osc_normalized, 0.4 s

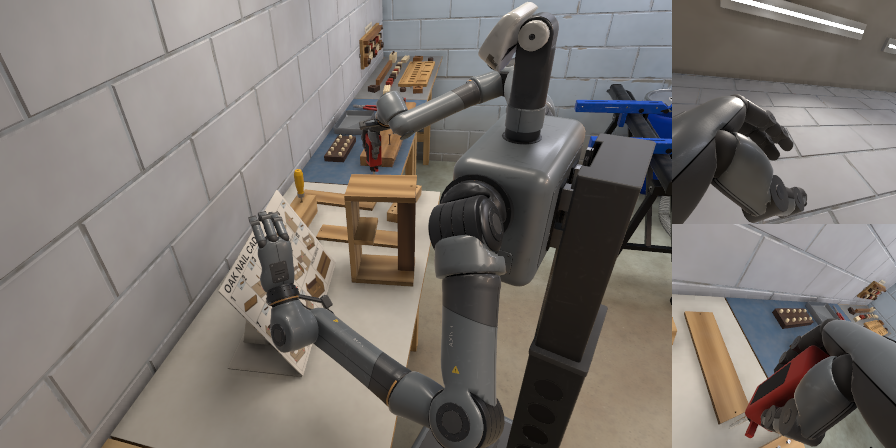R 583 -310 254, 7 -4 -100, 81 -59 8, 35, tips 18 20 123, 26 72 124, 6 72 124, -14 66 121. L 460 293 358, 85 -51 8, 12 3 -99, 41, tips 17 -18 123, 26 -76 125, 6 -76 124, -15 -77 121. Base. Camera -145 811 892, 52 -64 -57, -81 -58 -8

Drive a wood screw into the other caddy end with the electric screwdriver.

[-0.266, -0.323, -0.073, 0.009, 0.014, -0.322, 0.57, 0.000, 0.000, 0.000, 0.000, 0.000, 0.000, 0.000, 0.000, 0.000, -0.002, -0.007, -0.001, 0.000, 0.000, 0.000, 0.000, 0.000, 0.000, 0.13, 0.000, 0.000, 0.000, 0.000, 0.000, 0.000, 0.000, 0.000, 0.000, 0.000, 0.000, 0.000, 0.000, 0.000, 0.000]
